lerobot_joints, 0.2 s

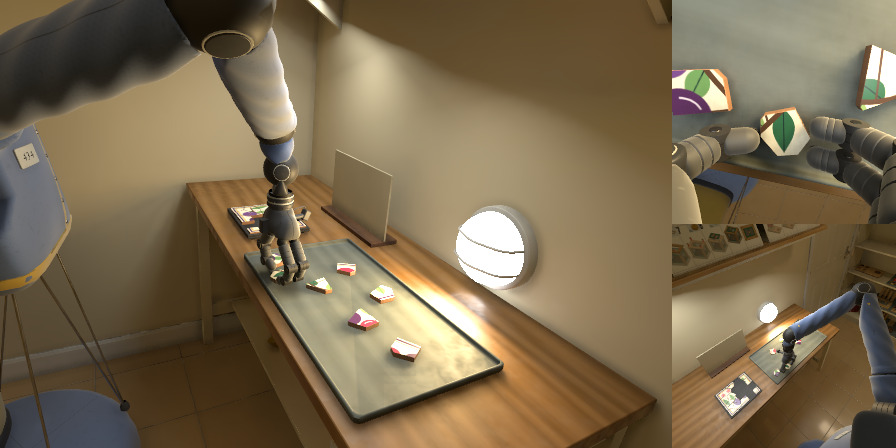R joints 118 34 -127 120 -61 10 -119, 658 -169 17, 1 0 -100, 35 -94 0, 44, tips 0 -34 159, 15 32 160, -15 32 160. Torso joints 516. Base. Camera 472 -1061 519, 32 87 -37, 95 -31 7
{"j1.pos": 118.4, "j2.pos": 33.7, "j3.pos": -127.0, "j4.pos": 120.1, "j5.pos": -61.2, "j6.pos": 10.0, "j7.pos": -118.7, "grip.pos": 29, "thumb_x.pos": 0.0, "thumb_y.pos": -34.0, "thumb_z.pos": 158.7, "index_x.pos": 15.2, "index_y.pos": 32.3, "index_z.pos": 160.3, "middle_x.pos": -15.2, "middle_y.pos": 32.3, "middle_z.pos": 160.3, "t1.pos": 515.9, "forward.pos": 0.0, "left.pos": 0.0, "turn_left.pos": 0.0}

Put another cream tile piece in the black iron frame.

{"j1.pos": 118.4, "j2.pos": 33.7, "j3.pos": -127.0, "j4.pos": 120.1, "j5.pos": -61.1, "j6.pos": 9.9, "j7.pos": -118.8, "grip.pos": 25, "thumb_x.pos": 0.0, "thumb_y.pos": -32.0, "thumb_z.pos": 158.7, "index_x.pos": 15.2, "index_y.pos": 27.3, "index_z.pos": 160.3, "middle_x.pos": -15.2, "middle_y.pos": 27.3, "middle_z.pos": 160.3, "t1.pos": 516.0, "forward.pos": 0.0, "left.pos": 0.0, "turn_left.pos": 0.0}
